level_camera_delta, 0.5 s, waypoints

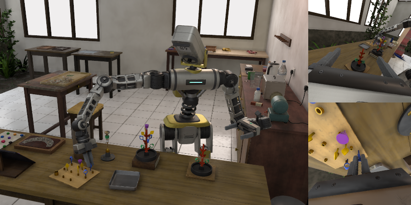R -314 801 1314, 27 93 -26, 69 0 72, 10. L 433 632 1373, -90 9 -43, -43 0 90, 110. Base. Camera 1649, 1 33 94, 100 -2 0

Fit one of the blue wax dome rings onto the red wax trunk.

R506469500500500500497 L500500500500500500500 B500500500
